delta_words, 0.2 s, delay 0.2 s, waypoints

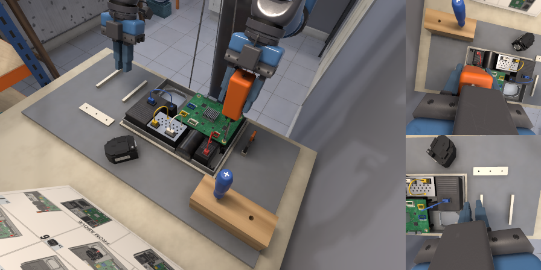R -185 402 496, -12 94 -32, -93 0 36, 13. L 99 327 317, -20 91 -35, -86 0 50, 46. Camera 564, 7 82 56, 100 -9 0

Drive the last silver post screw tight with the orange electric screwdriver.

R right 31 up 1 near 31 open 5 L right 2 down 8 away 5 tipaway 0 close 10
